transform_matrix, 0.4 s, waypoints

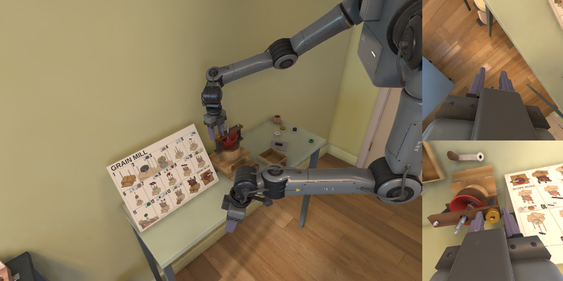R 579 -154 210, -1 0 -100, 58 82 -1, 43. L 435 270 167, 26 2 -97, 6 -100 0, 34. Base. Camera 300 790 908, 25 -77 -59, -96 -25 -9
right matrix: -0.816 0.578 -0.006 0.579 0.578 0.816 -0.003 -0.154 0.003 -0.006 -1.000 0.210; gripper: 0.043
left matrix: 0.964 0.063 0.259 0.435 0.061 -0.998 0.017 0.270 0.259 0.000 -0.966 0.167; gripper: 0.034
base: 0.000 0.000 0.000

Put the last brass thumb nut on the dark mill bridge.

right matrix: -0.357 0.934 -0.001 0.579 0.934 0.357 -0.004 -0.153 -0.003 -0.003 -1.000 0.210
left matrix: 0.965 0.059 0.257 0.435 0.057 -0.998 0.016 0.270 0.258 -0.001 -0.966 0.167
